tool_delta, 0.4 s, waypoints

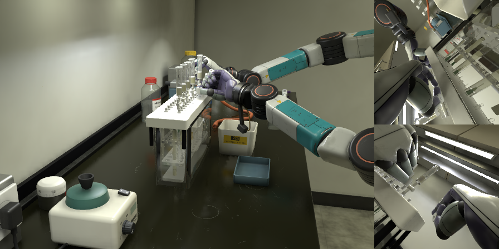R 0 226 1227, -91 39 -17, -35 -91 -24, 0, tips 22 45 80, 18 50 119, 6 37 87, -9 31 78, -20 32 71. L 23 228 1109, -99 -10 10, -11 7 -99, 0, tips 18 -40 104, 20 -54 102, 7 -33 78, -8 -30 70, -17 -31 62. Camera 441, 0 29 96, 100 -1 0

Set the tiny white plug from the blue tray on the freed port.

R500500499500500500500t500500500i500499500m500500501r500500500l501500500 L501499499500500500500t499498498i500502499m500500500r500500499l500499500
